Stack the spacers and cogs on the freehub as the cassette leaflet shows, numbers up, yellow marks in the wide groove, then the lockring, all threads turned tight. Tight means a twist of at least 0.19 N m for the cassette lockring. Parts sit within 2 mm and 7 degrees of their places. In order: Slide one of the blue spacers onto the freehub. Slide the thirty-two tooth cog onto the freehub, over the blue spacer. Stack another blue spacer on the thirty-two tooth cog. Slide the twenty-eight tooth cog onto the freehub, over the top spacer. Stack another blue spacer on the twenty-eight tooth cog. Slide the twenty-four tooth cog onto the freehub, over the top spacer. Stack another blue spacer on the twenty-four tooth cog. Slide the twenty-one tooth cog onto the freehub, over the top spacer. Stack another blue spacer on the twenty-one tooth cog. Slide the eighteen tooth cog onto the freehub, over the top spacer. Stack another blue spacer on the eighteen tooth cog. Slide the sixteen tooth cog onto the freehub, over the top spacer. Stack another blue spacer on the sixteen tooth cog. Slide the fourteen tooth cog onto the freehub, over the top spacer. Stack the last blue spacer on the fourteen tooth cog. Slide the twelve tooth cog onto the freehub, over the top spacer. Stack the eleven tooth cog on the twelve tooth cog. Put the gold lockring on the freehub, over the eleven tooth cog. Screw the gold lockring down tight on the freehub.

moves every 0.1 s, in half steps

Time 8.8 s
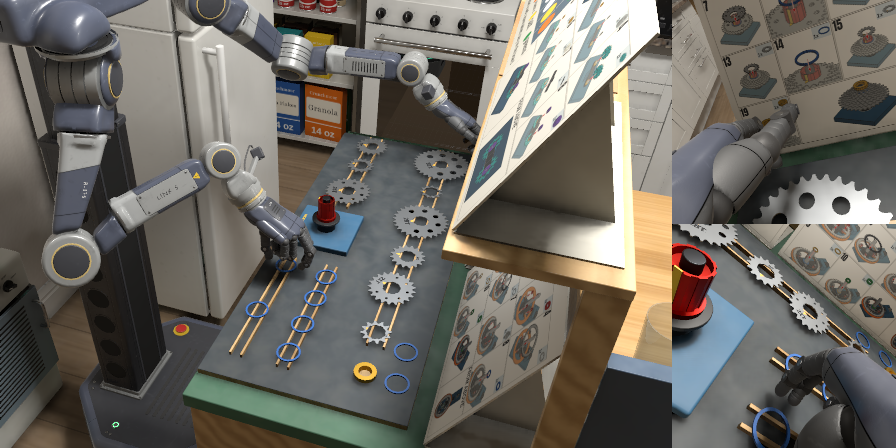C537 R485712507502600499595498469053t515513624i524581626m506581625r490540566l479539559e395685475 L584711603504596471400505503000t564404580i523420605m505415611r487421606l469431591e482670647

R496520498t500509499i500495499m500495499r500500499
R498514498t500498500i500500499m500500501r500500501
R498506500t500498500m500501500
Rt500496500i500502500
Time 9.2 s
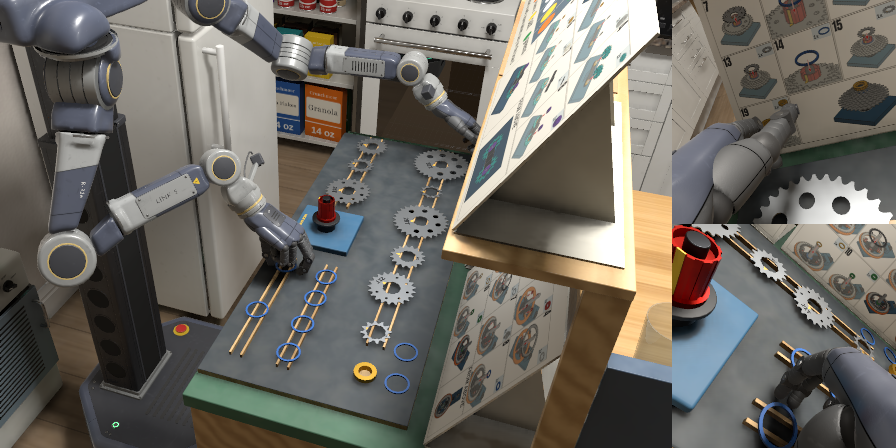C537 R485715507502600499595498469048t515516624i524580625m506579625r490540566l479539559e394685474 L584711603504596471400505503000t564404580i523420605m505415611r487421606l469431591e482670647

hold
Rt500496501
Rt500495501
R498500502
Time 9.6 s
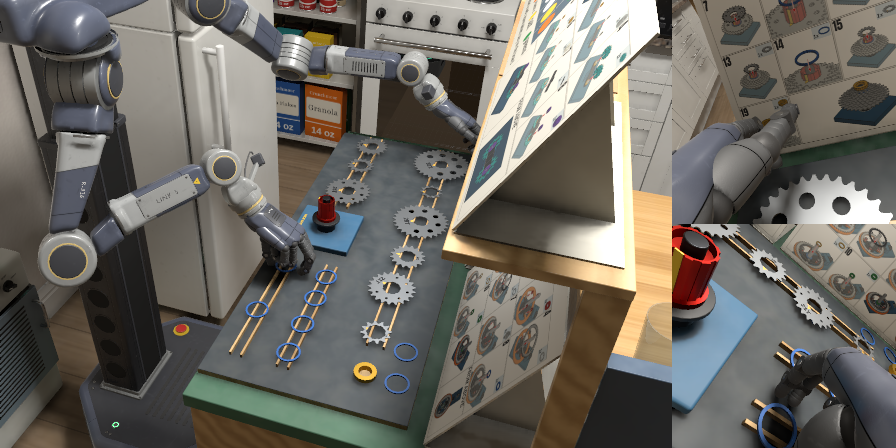C537 R485715507502600499595498468050t515515624i524580625m506581625r490540566l479539559e394685474 L584711603504596471400505503000t564404580i523420605m505415611r487421606l469431591e482670647

R498500502
Rt500495500
Rt500502500i500496500m500496500
R496500501t500504500i500495500m500495500
hold
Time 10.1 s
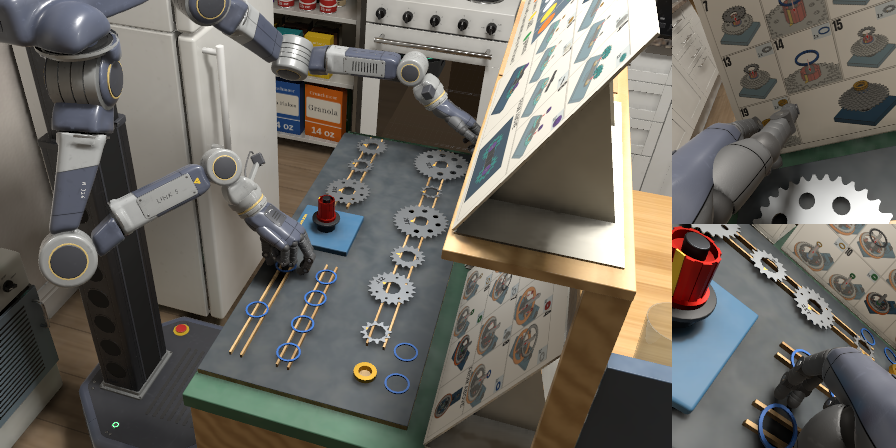C537 R485715507502600499595498468050t515514625i524578625m506579625r490540566l479539559e394685474 L584711603504596471400505503000t564404580i523420605m505415611r487421606l469431591e482670647

Rt500505499i500496500m500495500
Rt500505499i500496500m500495500
Rt500505500
Rt500504500i500496500m500495500
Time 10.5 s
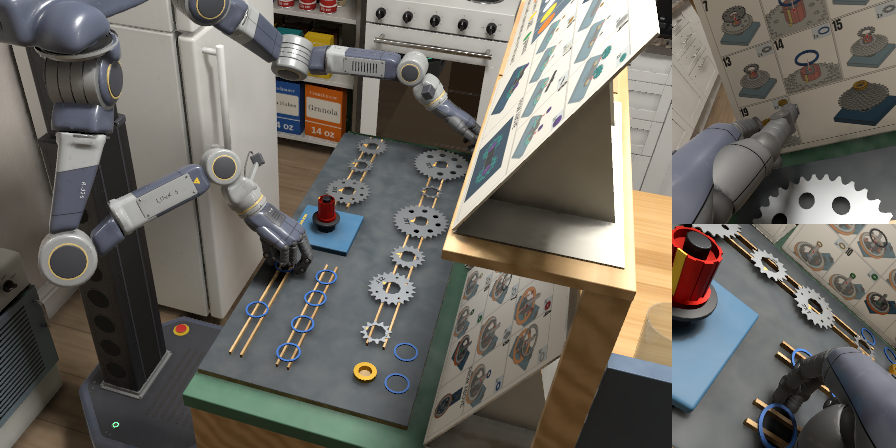C537 R485715507502600499595498469039t515519624i524572625m506572625r490540566l479539559e394685474 L584711602504596471400505503000t564404580i523420605m505415611r487421606l469431591e482670647

R498498500t500499500m500501500
Ri500496500m500501500
Rt501504499i500501500m500498499r500500499
Rt501510499i500499500m500495499r500501498l500500499
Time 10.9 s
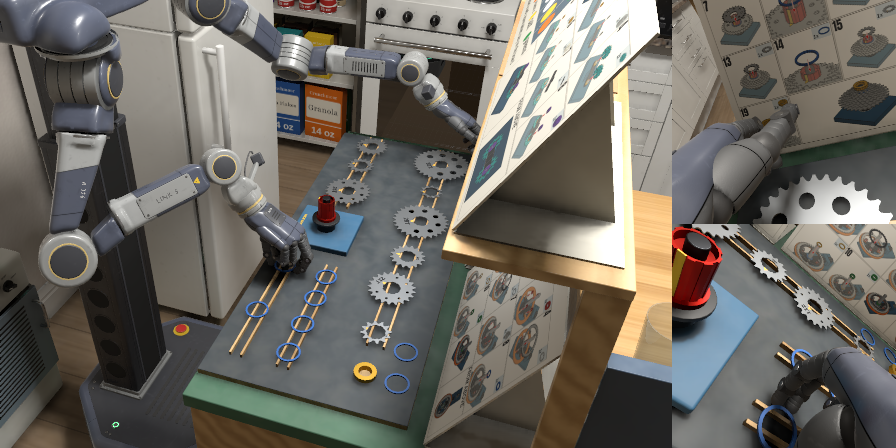C537 R485715507502600499595498469038t515519624i524571625m506572625r490540566l479539559e394685474 L584711603504596471400505503000t564404580i523420605m505415611r487421606l469431591e482670647

Rt501509499m500496499r500500497l500500497
R498496500t500506500r500500497
R498484502i499497499m500496499r500500497
R501468506t500507499i499496499m500495499r500500497l501501498
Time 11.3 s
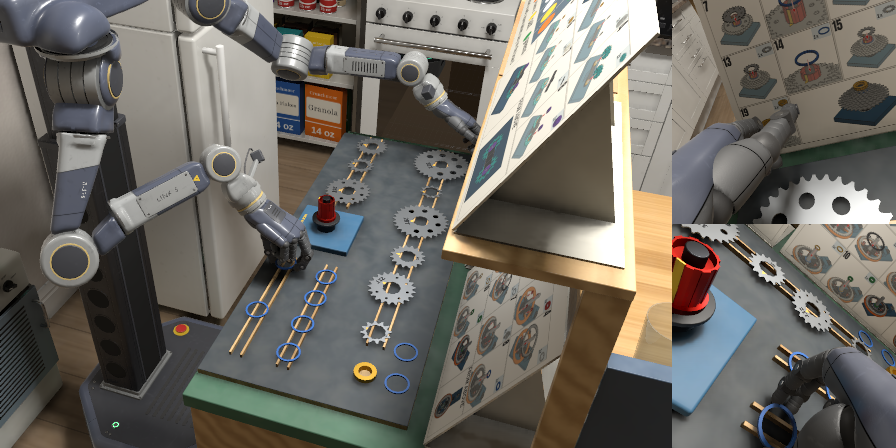C537 R485713507502600499595498469037t515520624i524571625m506572625r490540563l479539557e395685474 L584711603504596471400505503000t564404580i523420605m505415611r487421606l469431591e482670647

R514460520r500500497l501501498
R525456538500498500500t500509499m500495499r500500497l501501498e552534563
R526460546t500510499i500496500r500500497l500500498e563528556
R524464545t500511498m500494498l500500498e579500510
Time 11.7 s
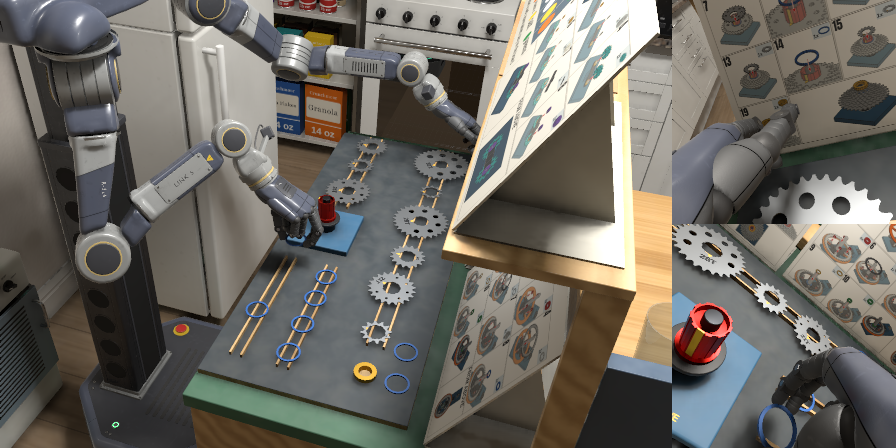C537 R490703516501600499595499469036t515520625i524571625m506571625r490540559l479540554e405691485 L584711603504596471400505503000t564404580i523420605m505415611r487421606l469431591e482670647

R527462544i500495499r500501498l500500498e596476474
R530460546t501512498m500493498r500501498l500501498e607462467
R539458559e618456489
R547458573r499501499e621456517
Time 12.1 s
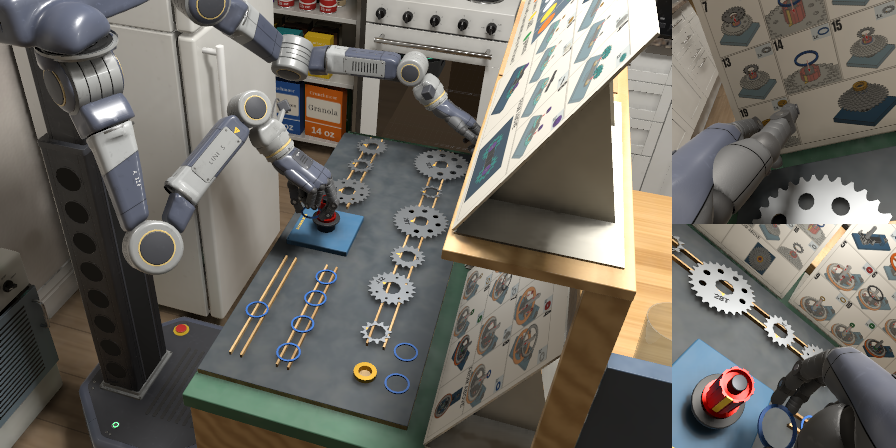C537 R499694527502600499595498469036t515521624i524570625m506571625r490541557l479541551e429684480 L584711602504596471400505503000t564404580i523420605m505415611r487421606l469431591e482670647

R542478568
R528500550
R511506526r500502499l500501499
R501502506
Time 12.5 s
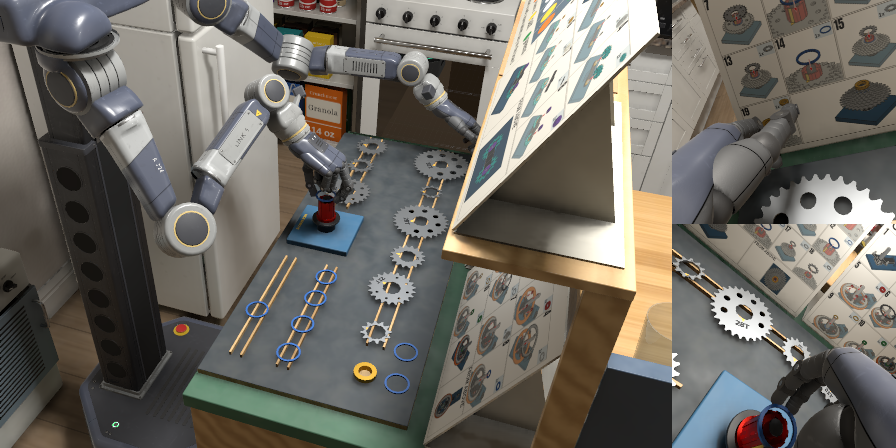C537 R504694537502600499595498469036t515521625i524570625m506571625r490542556l478542551e442679486 L584711603504596471400505503000t564404580i523420605m505415611r487421606l469431591e482670647

hold
hold
hold
hold
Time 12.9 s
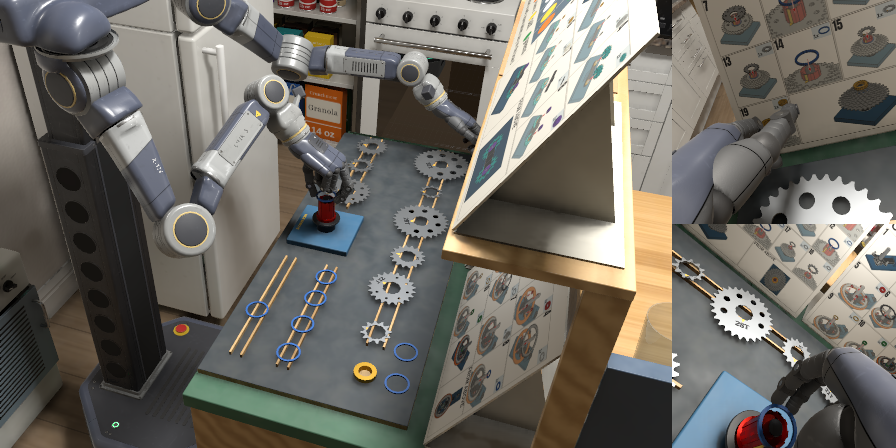C537 R504694537502600499595498469036t515521625i524570625m506571625r490543556l478542550e442679486 L584711603504596471400505503000t564404580i523420605m505415611r487421606l469431591e482670647

hold
R494498497
hold
hold
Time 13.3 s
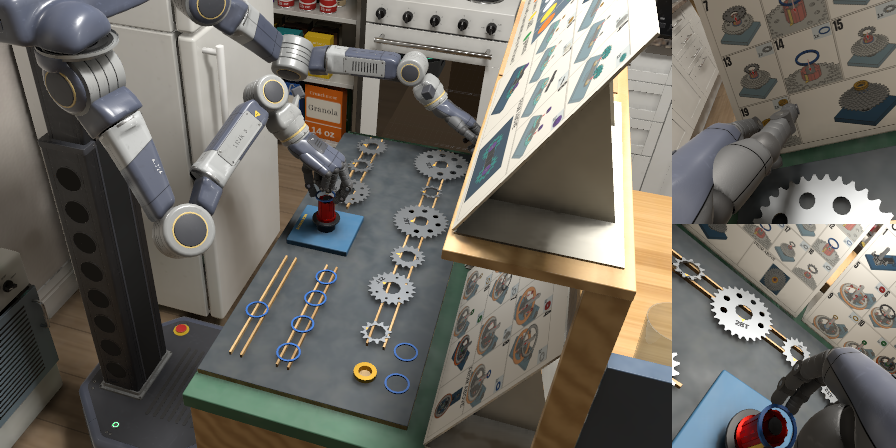C537 R504694537502600499595498469036t515521625i524570625m506571625r490543556l478542550e441680485 L584711603504596471400505503000t564404580i523420605m505415611r487421606l469431591e482670647

hold
R504504499503500508500
R508510497506500517500
R504508497504500513500
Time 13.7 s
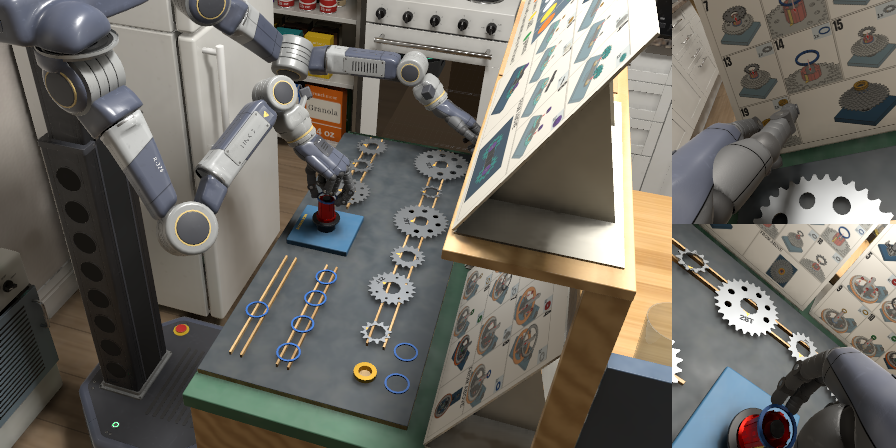C537 R505695536494600502595506469036t515521625i524570625m506571625r490543556l478542550e443679486 L584711603504596471400505503000t564404580i523420605m505415611r487421606l469431591e482670647

R500506498
R496504499
hold
R494500499
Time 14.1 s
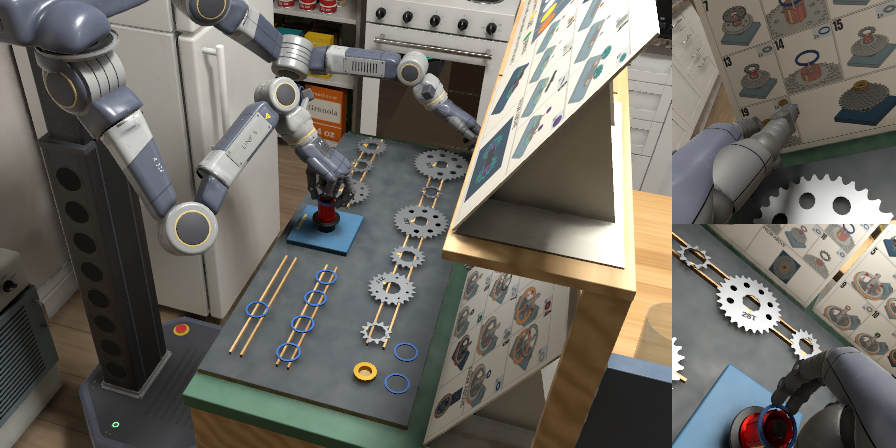C537 R505696536494600502595507469036t515521625i524570625m506571625r490543556l478542550e443679486 L584711603504596471400505503000t564404580i523420605m505415611r487421606l469431591e482670647

R494500499
R496500499499500496500
R496498499497500492500
R494498499497500492500
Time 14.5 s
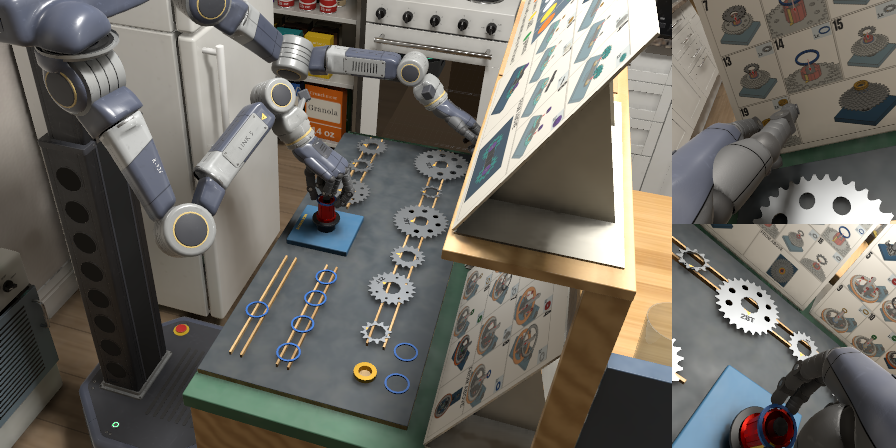C537 R505696537497600501595503469036t515521625i524570625m506571625r490543556l478542550e442680486 L584711603504596471400505503000t564404580i523420605m505415611r487421606l469431591e482670647

R496500499497500492500
R498502500499500494500
R498500498499500496500
hold
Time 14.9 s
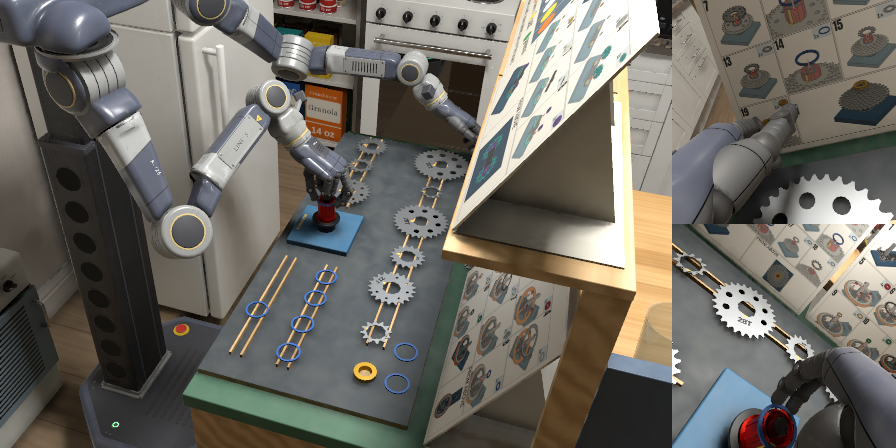C537 R505696536501600499595498469036t515521625i524570625m506571625r490543556l478542550e440681486 L584711603504596471400505503000t564404580i523420605m505415611r487421606l469431591e482670647

hold
R498514500
R498530500e484508496
R496534498e482508496
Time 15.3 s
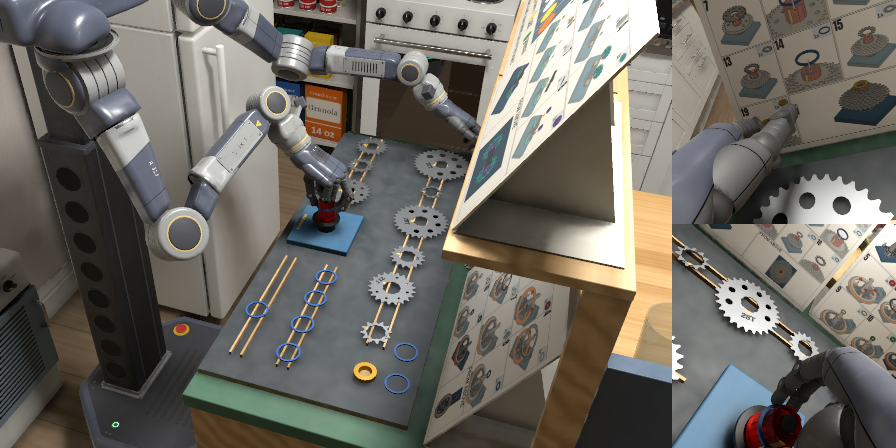C537 R505700536501600499595498469036t515520625i524570625m506571625r490543556l478542550e438682486 L584711603504596471400505503000t564404580i523420605m505415611r487421606l469431591e482670647

R496528498t501509499i499496500m500495499
R498516500t500503500i500499500m500498500
Rt500499500i500501500m500501500
Rt500498500i500502500m500502500
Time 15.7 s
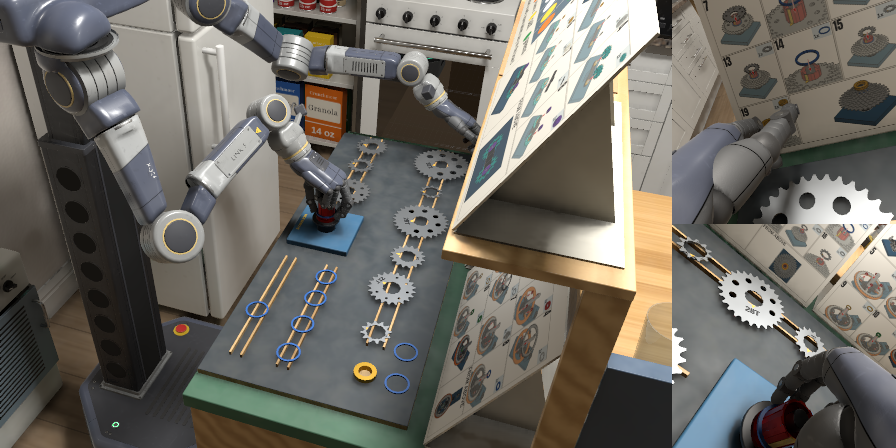C537 R505703536501600499595498469038t515519625i524571625m506572626r490543556l478542550e436683486 L584711603504596471400505503000t564404580i523420605m505415611r487421606l469431591e482670647

Rt500497500i500504500m500504500
Rt500496500i500504500m500504500
Rt500497500i500504500m500504500r500498503l500498504
Rt500499500i500503500r500497504l500499503
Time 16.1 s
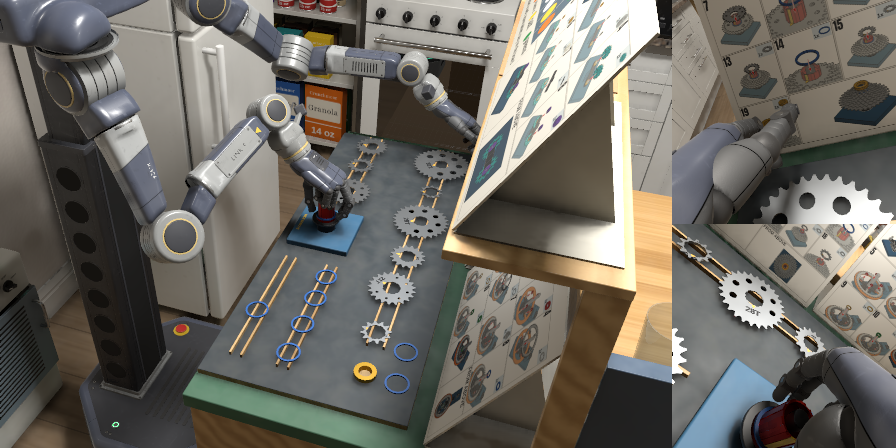C537 R505703537501600499595498469046t515515625i524576625m506577626r490542557l478541552e436683486 L584711603504596471400505503000t564404580i523420605m505415611r487421606l469431591e482670647

Rr500498506l501498506
Rl501499502
R498496498r500500502l501498503
R498480498r500500502l501499503
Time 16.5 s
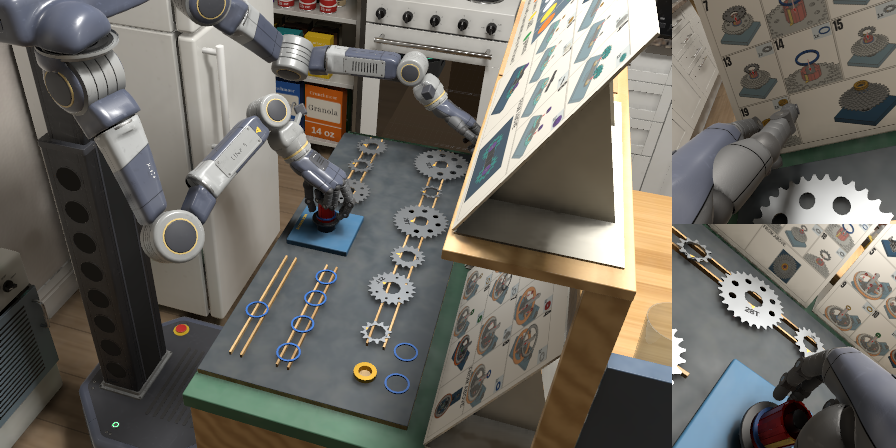C537 R505703536501600499595498469047t515516625i524577625m506577626r490541562l479539556e436683486 L584711603504596471400505503000t564404580i523420605m505415611r487421606l469431591e482670647

R496458499r500500502
R496442499r500500502
R500440500r500500502l500500501
R507464509500498500500r500500502
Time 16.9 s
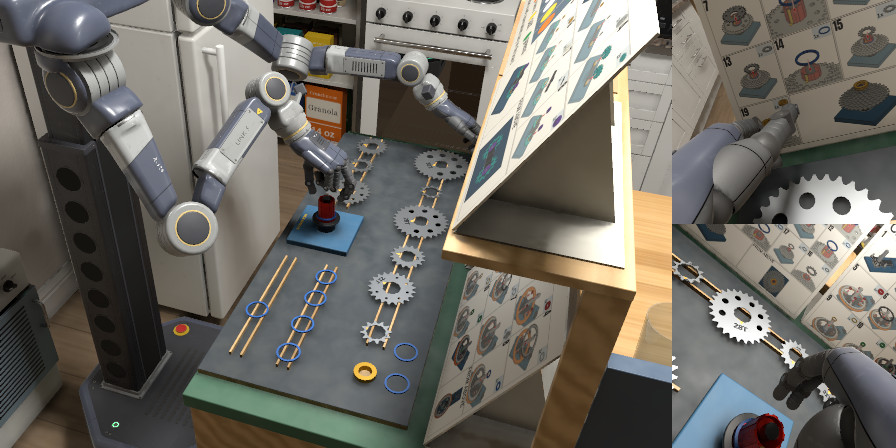C537 R505691537502600499595498470047t515516625i524577625m506577626r490540565l479538559e443679486 L584711603504596471400505503000t564404580i523420605m505415611r487421606l469431591e482670647

R513494524500496498500
R528514548500492498500l500501501e530484518
R543522570502486498500e541480529
R550528583502484498500e541480540
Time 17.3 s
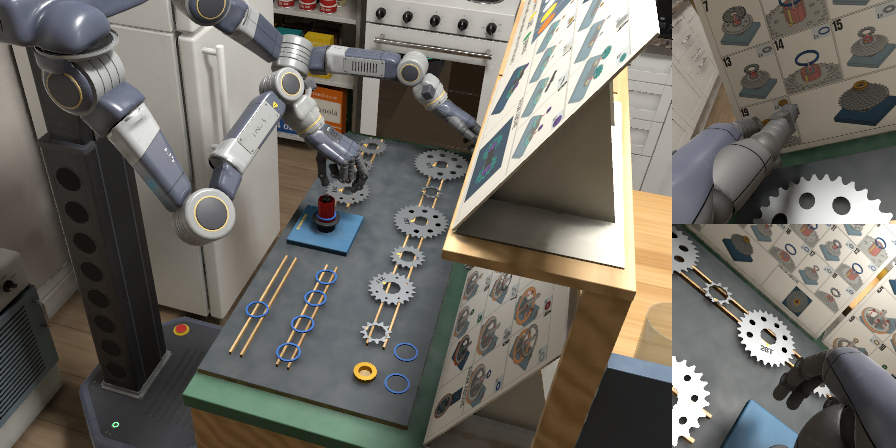C537 R511694547502600500597498476047t515516625i524577625m506577626r490541566l479539560e450676491 L584711603504596471400505503000t564404580i523420605m505415611r487421606l469431591e482670647

R552530585502484498500e541480546
R552530585504484499500e538478549
R552530585504484499500e536476551
R552530585502484496500e535474557
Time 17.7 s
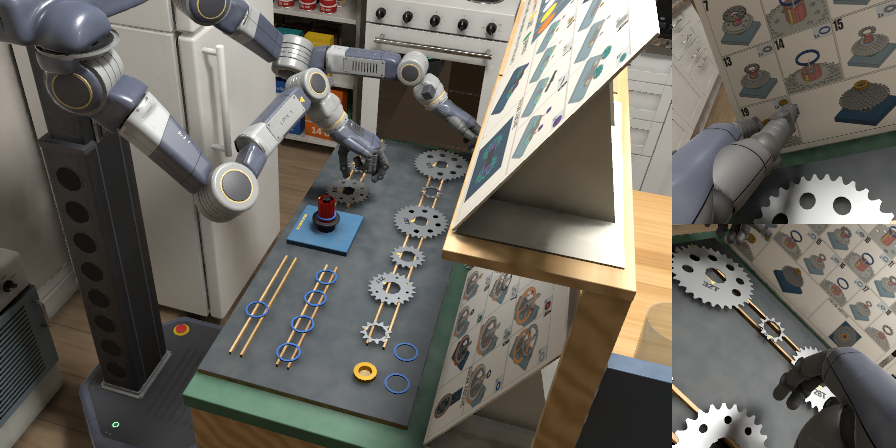C537 R525702569502600502599498489047t515516625i524577625m506577626r490541566l479539560e459670502 L584711603504596471400505503000t564404580i523420605m505415611r487421606l469431591e482670647

R554530585502484496500e533472561
R554530585504484497500e528470566
R550526579504484497500
R539520561502488498500
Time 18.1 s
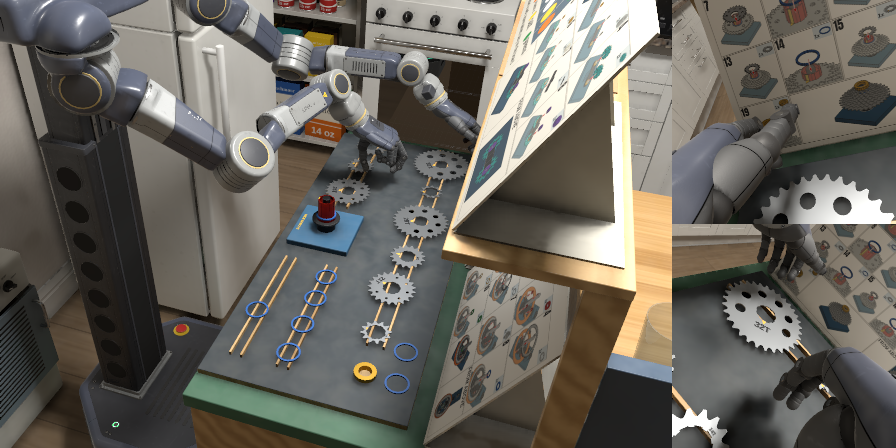C537 R536708587503600503600497501047t515516625i524577625m506577626r490541566l479539560e465664516 L584711603504596471400505503000t564404580i523420605m505415611r487421606l469431591e482670647

R525514541502492498500
R512506520
hold
R498498500
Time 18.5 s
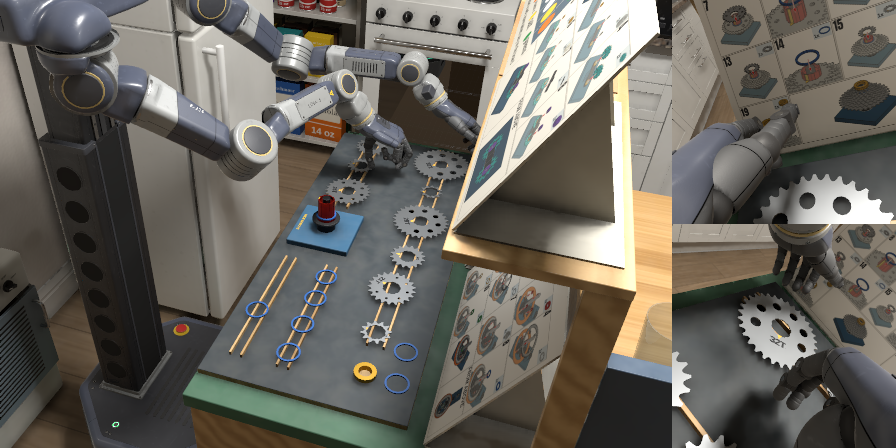C537 R539709592503600504600497503047t515516625i524577625m506577626r490541566l479539560e466661522 L584711603504596471400505503000t564404580i523420605m505415611r487421606l469431591e482670647

hold
Ri500501500
Rt516508500i500511500m500505501r500499501
Rt541527493i501533495m500517502r500498515l500499506
Rt553549478i502554481m499551495r497523547l497507529
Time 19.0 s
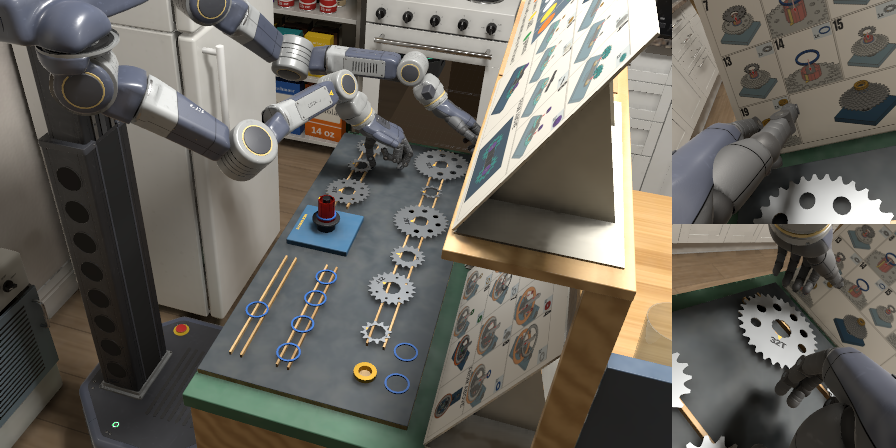C537 R539710592503600504600497503048t531523625i524589625m506583627r490539569l479539561e466661523 L584711603504596471400505503000t564404580i523420605m505415611r487421606l469431591e482670647

Rt538564461i502549477m498566479r493575549l488541544
Rt502567454i501529482m498554476r492605515l480577523
Rt486545467i500511491r495584486l482572501
R496498498t486521485i500508492m500505495r500530486l492538490
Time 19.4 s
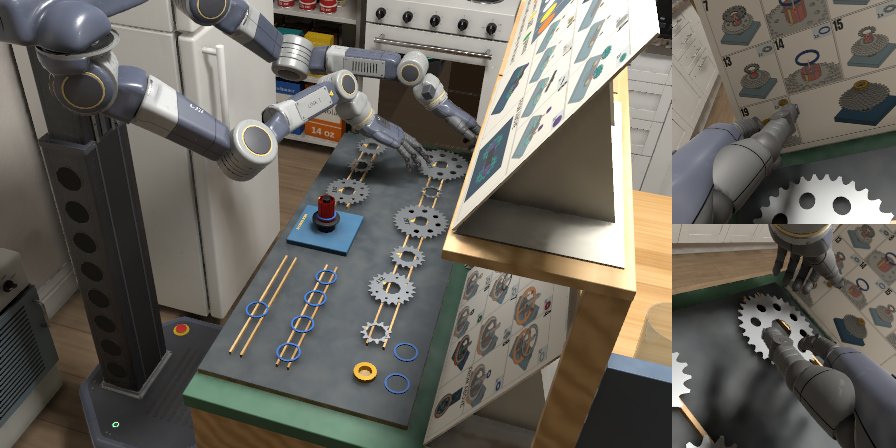C537 R539710592503600504600497503030t564598577i526637603m504649606r482635608l461606599e466661522 L584711603504596471400505503000t564404580i523420605m505415611r487421606l469431591e482670647

Rt494502501i501502498m500491508r501502497l499511493
Rt496492510i502490509m500450522r502471516l501494504
Rt489484517i503480516m500404500r504422507l508458511
Rt480480516i502476517m501404458r507403468l517425489
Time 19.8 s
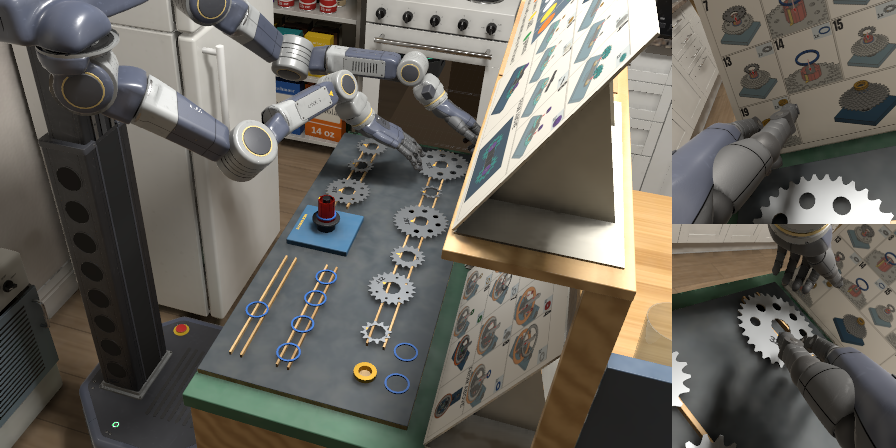C537 R539710591503600504600497503005t554596584i528631609m504600626r484608619l461604599e466661522 L584711603504596471400505503000t564404580i523420605m505415611r487421606l469431591e482670647

Rt480483512m502439442r506428444l516432460
Rt486493502r503474447l515464454
Rt494497499i500493504m500498486l506494472
Rt497497500m500500493r500501492
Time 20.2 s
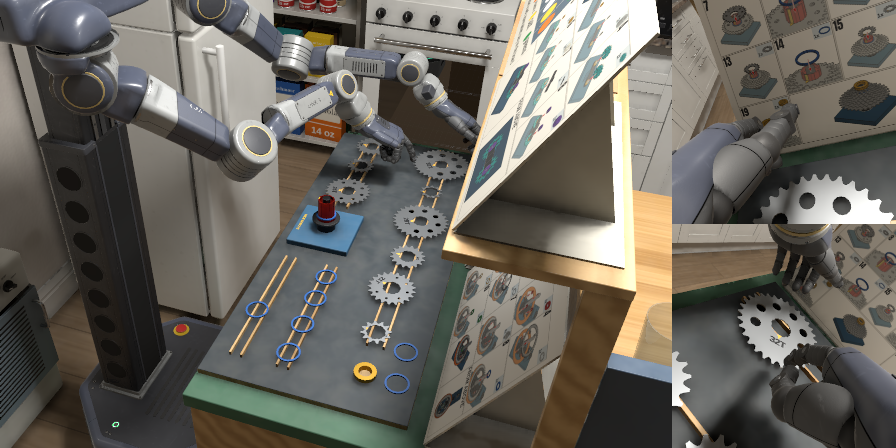C537 R539710591503600504600497503000t534581593i529614620m506539569r490537562l478536560e466661522 L584711603504596471400505503000t564404580i523420605m505415611r487421606l469431591e482670647

R498500500t499497501m500501495l500502496 L498500498
R498512500 L497512496
R500524500l500501497 L497522492498500500500
R500528498 L497526494
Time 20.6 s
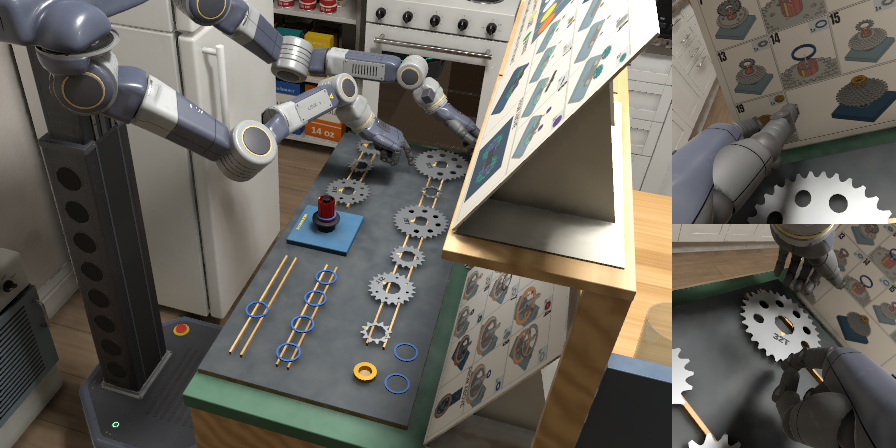C537 R539713592503600504600497503000t533579594i529610622m506540564r490537559l478538556e465662523 L584714602504595470400505504000t564404580i523420605m505415611r487421606l469431591e482671646

R498524500 L496524498
R496516499 L496516498
R496508499 L496506499
R502502500 L492500497
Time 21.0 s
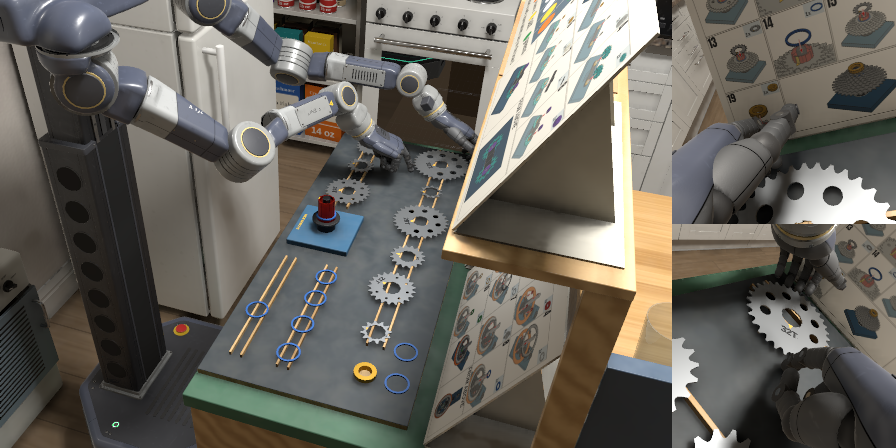C537 R539717592503600504600497503000t533578594i529610622m506540564r490537559l478538555e464663524 L584718602504595470400505503000t564404580i523420605m505415611r487422606l469431591e481672645

R506500501 L488500496
R508498501 L488502496
R508500501 L488502496r500500499
R506500501i500500499 L488502496
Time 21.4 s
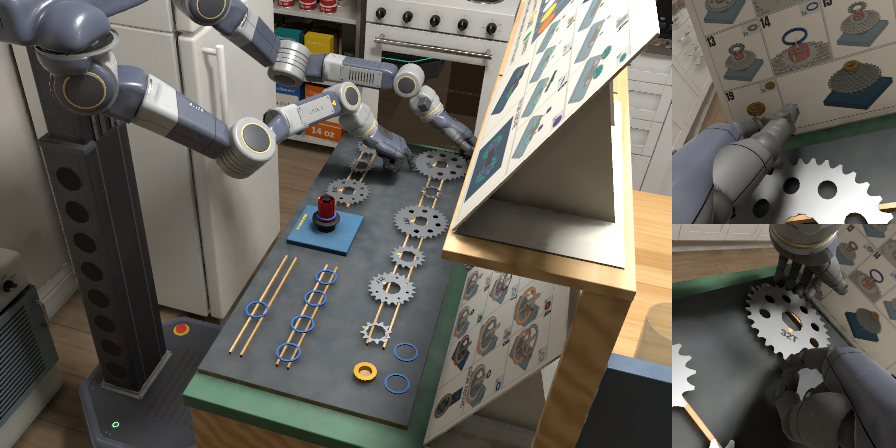C537 R541717592503600504600497503000t533578594i529608622m506540564r490537559l478538555e465661526 L582718601504595470400505503000t564404580i523420605m505415611r487421606l469431591e480673645

Ri500501499 L490502497m500501500
R500498500 L492498497r501502500
R500496500i500505498 L494496497m500503500
R498492498 L494492497m500504500r501503500
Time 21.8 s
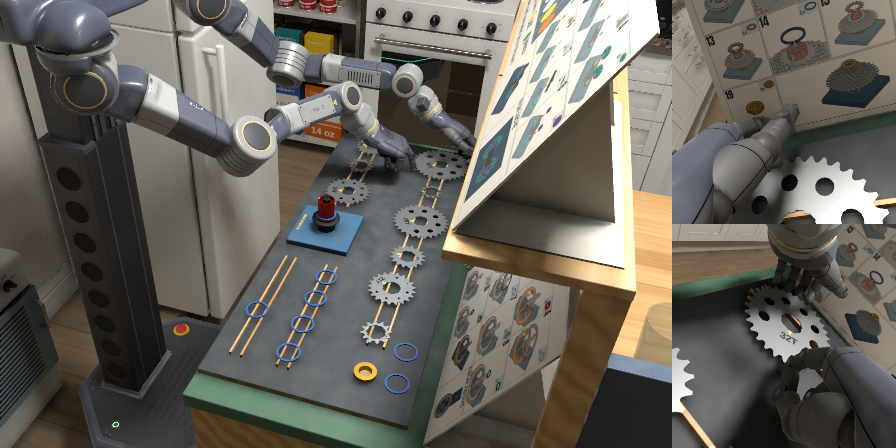C537 R542716593503600504600497503000t533578594i528605623m506540564r490537559l478538555e465661526 L582718601504595470400505503000t564404580i523420605m505413611r487420606l469431591e479673645

R498486498i501507497 L494486497m500505500r500504500
R498480498 L496480498
R500478500i502510496 L496480498
R500484500i502510496 L494486497m501504499
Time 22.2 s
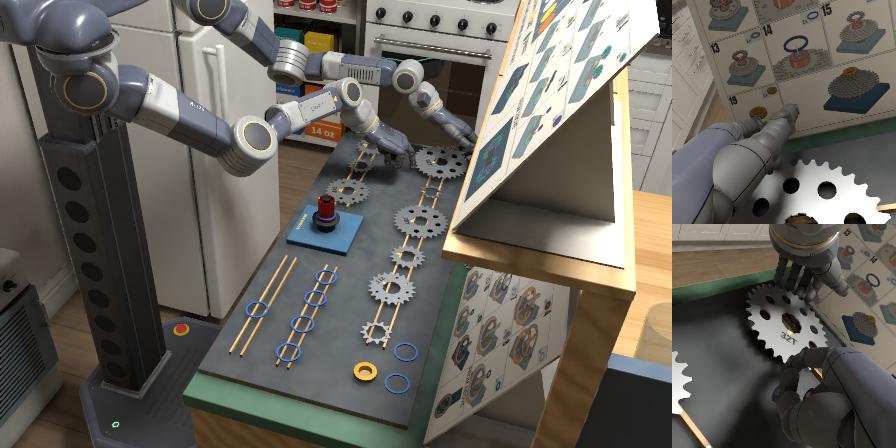C537 R542714593503600504600497503000t533578594i528605622m506540564r490537559l478538555e466661526 L582715601504595470400505503000t564404580i523420605m504415612r487422606l469431591e480673646

Ri502511496
Ri502511496
Ri502512496 Lm500504498
R499492496i502512495 L493496493
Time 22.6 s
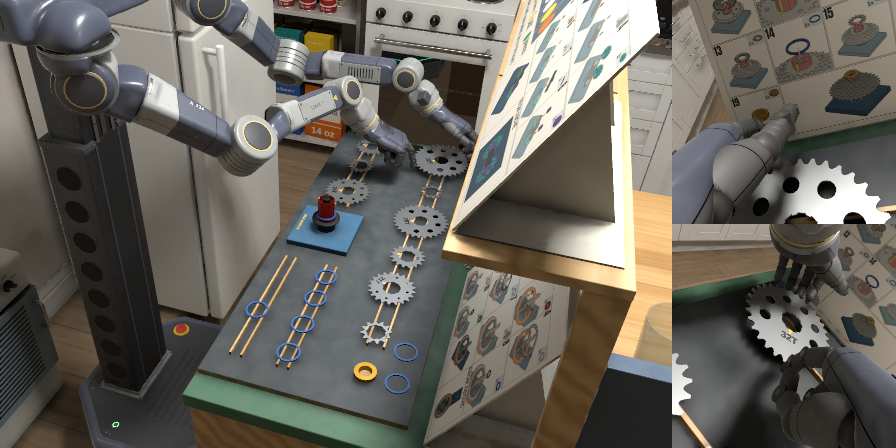C537 R541714593502600504600497503000t533578594i528606622m506540564r490537559l478538555e466661526 L582715601504595470400505503000t564404580i523420605m505415612r487421606l469431591e480673646

R487488488502502498500 L480492481500504500500m500505498
R471484478502506498500i502512495e498512467 L464488465500506500500r501503499e489506505
R450478465500510498500i502512495 L444482447500510500500
R435472453500514498500i502513495 L430474435500514500500m500505499
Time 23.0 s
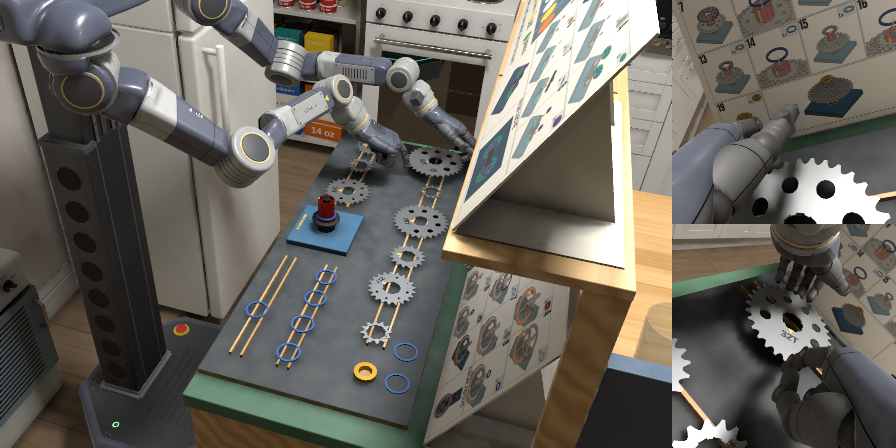C537 R535711588503600504600497499000t533578594i528607622m506540564r490537559l478538555e464664518 L576712595503595470400505508000t564404580i523420605m505415611r487421606l469431591e477674646

R430468449500514498500 L423472428500514500500
R430468449500514500500i502513494 L423474428500514500500r500503499
R430470449500516500500i502513494 L423474426500516502500e487512494
R432470449498516500500 L421474425500516502500m500506499e493508495
